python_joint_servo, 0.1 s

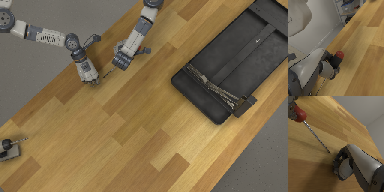R joints 74 11 -114 90 -149 52 -96, 437 70 -5, 0 1 -100, 90 44 0, 0, tips 17 37 105, 19 53 107, 6 43 68, -10 40 60, -21 40 54. L joints 72 42 -90 76 -77 109 53, 359 246 71, -8 18 -98, 97 22 -4, 3, tips 15 -36 122, 18 -57 124, 4 -51 124, -12 -53 120, -28 -53 108. Torso joints 690. Camera 956 315 1205, -33 -2 -94, 4 100 -3
right.servo_j([1.293, 0.196, -1.987, 1.574, -2.603, 0.901, -1.683])
right.gripper.move(0.000)
right.move_thumb(0.017, 0.037, 0.105)
right.move_index(0.019, 0.053, 0.107)
right.move_middle(0.006, 0.043, 0.068)
right.move_ring(-0.010, 0.040, 0.060)
right.move_little(-0.021, 0.040, 0.054)
left.servo_j([1.261, 0.729, -1.572, 1.326, -1.347, 1.903, 0.920])
left.gripper.move(0.003)
left.move_thumb(0.015, -0.036, 0.122)
left.move_index(0.018, -0.057, 0.124)
left.move_middle(0.004, -0.051, 0.124)
left.move_ring(-0.012, -0.053, 0.120)
left.move_little(-0.028, -0.053, 0.108)
torso.move(0.690)

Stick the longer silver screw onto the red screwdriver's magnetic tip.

right.servo_j([1.292, 0.196, -1.989, 1.574, -2.602, 0.901, -1.684])
right.move_middle(0.006, 0.043, 0.069)
right.move_ring(-0.010, 0.040, 0.061)
right.move_little(-0.021, 0.040, 0.055)
left.servo_j([1.260, 0.762, -1.589, 1.342, -1.338, 1.854, 0.870])
left.gripper.move(0.000)
left.move_thumb(0.016, -0.066, 0.108)
left.move_index(0.020, -0.036, 0.114)
left.move_middle(0.005, -0.046, 0.121)
left.move_ring(-0.012, -0.050, 0.119)
left.move_little(-0.025, -0.049, 0.106)
